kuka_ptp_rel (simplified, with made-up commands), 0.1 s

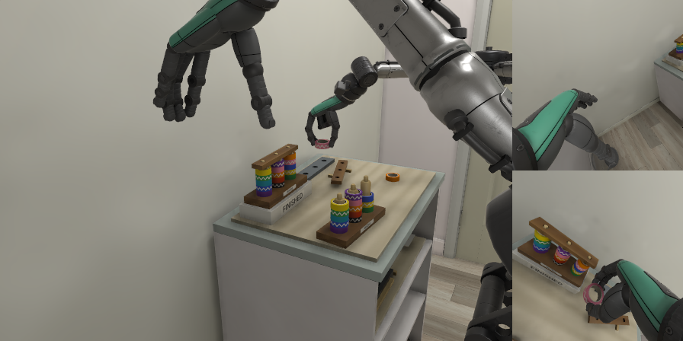R joints 83 54 -78 101 55 -67 52, 586 -216 180, 1 0 -100, 100 -2 1, 34, tips 15 19 124, 24 69 126, 6 68 125, -10 41 57, -22 41 52. L joints 13 87 34 108 89 -95 16, 405 436 422, 0 0 -100, -100 0 0, 96, tips 15 12 123, 21 -106 124, 4 -106 125, -13 -107 122, -28 -104 102. Torso joints 276. Base. Camera 105 811 532, 53 -77 -36, -83 -55 -5

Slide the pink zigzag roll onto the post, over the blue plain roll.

R: PTP_REL {A1 -1.03, A2 1.66, A3 0.02, A4 5.28, A5 -1.65, A6 -1.71, A7 3.75}
R: GRIP(19.2)
L: PTP_REL {A1 0.02, A2 -0.03, A3 0.03, A4 0.05, A5 -0.01, A6 -0.05, A7 0.02}
